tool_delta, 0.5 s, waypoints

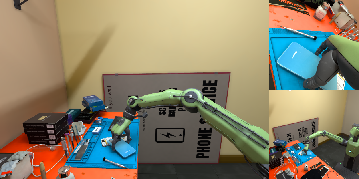R -78 468 701, -2 100 2, -78 0 -63, 49, tips 15 3 125, 15 91 125, 6 44 71, -10 40 63. Camera 491, 0 25 97, 100 2 0

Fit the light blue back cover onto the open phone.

R497500369500500500497t500501500i500499501m500500501r500500500
